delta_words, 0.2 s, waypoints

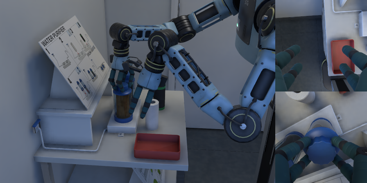R -69 523 1095, -1 100 0, -54 0 -84, 34, tips 19 -24 132, 19 25 132, -19 26 132, -19 -25 131. L 1 458 812, -30 95 5, 18 0 98, 70, tips 19 43 131, 19 -43 131, -19 -43 131, -19 43 131. Base. Camera 1496, -1 45 89, 100 1 0

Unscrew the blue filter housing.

R up 1 away 1 ccw 1 close 21t500514494i500476491m500475491r500523491 L near 1 close 1t500500500m500500500r500500500 B500501500
